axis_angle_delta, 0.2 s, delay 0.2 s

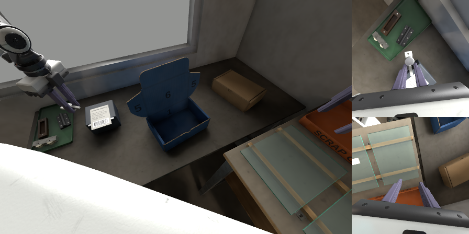R 475 -331 975, 4 9 -99, 93 35 7, 59. L 356 524 867, 0 1 -100, 99 14 1, 23. Base. Head 17 53. Camera 141 22 1267, 58 18 -80, 30 -96 0

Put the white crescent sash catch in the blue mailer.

right position: 0.0 0.0 0.0
left position: -1.5 -12.4 0.0; rotation: -0.04 0.02 -1.00 13.8; gripper: 0.0
base: 0.0 0.0 0.0
